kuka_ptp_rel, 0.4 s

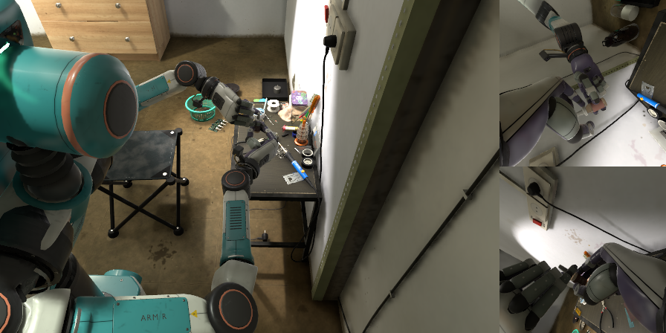R joints 84 -9 -92 83 145 25 8, 491 419 626, -26 96 6, 96 26 -7, 13, tips 15 33 122, 23 61 123, 6 61 123, -8 28 64, -17 31 56. L joints -16 44 60 129 -75 54 66, 486 427 657, 90 18 -39, -17 98 5, 16, tips 15 -23 121, 15 -72 123, 7 -36 86, -9 -31 79, -18 -32 70. Torso joints 21. Camera 486 -317 1223, -2 70 -72, 100 2 0

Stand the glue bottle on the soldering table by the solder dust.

R: GRIP(0.5)
L: GRIP(11.7)
L: SET_thumb({thumb_x -0.1, thumb_y -3.2, thumb_z 0.0})
L: SET_index({index_x -0.1, index_y 3.6, index_z 0.0})
